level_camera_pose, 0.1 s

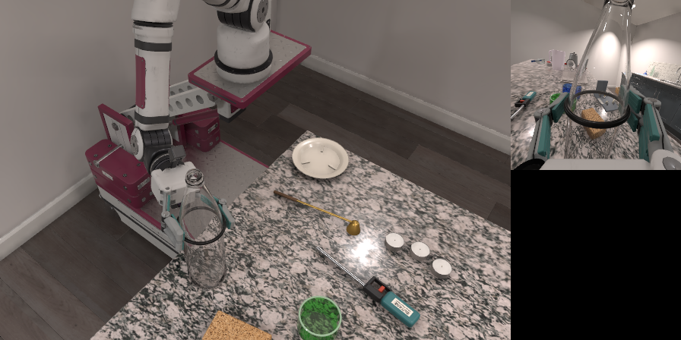R -87 669 477, 50 0 -87, -85 -18 -49, 85. Camera 1752, 0 74 68, 100 0 0
R478667369550500413415482451085

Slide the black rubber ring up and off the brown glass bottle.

hold
